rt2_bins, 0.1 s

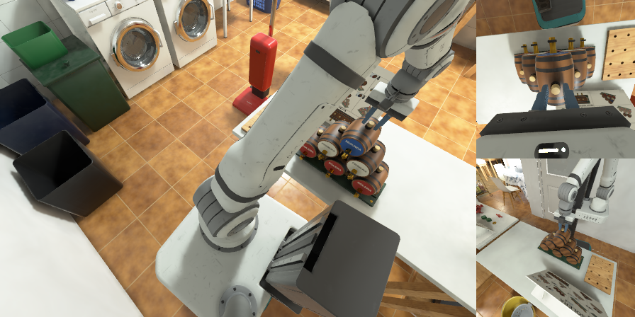R -143 -495 302, 0 -1 -100, 99 -13 0, 28. Base. Head -55 61. Camera -39 96 833, 28 -40 -87, -82 -57 0

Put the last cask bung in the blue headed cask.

0 128 128 130 128 128 128 190 128 128 128 128 128
